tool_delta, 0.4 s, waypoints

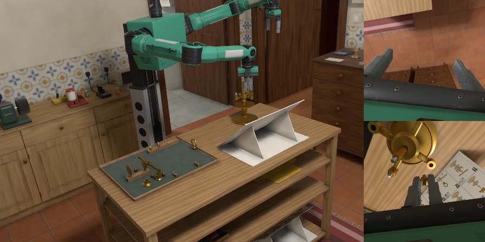R 313 678 1951, -1 100 0, 98 1 -18, 14. L 523 419 2249, 0 100 0, -28 0 96, 110. Base. Camera 902, -4 40 92, 99 10 0

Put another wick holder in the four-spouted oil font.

R503507502499500500486 L501499499500500500500 B500500500
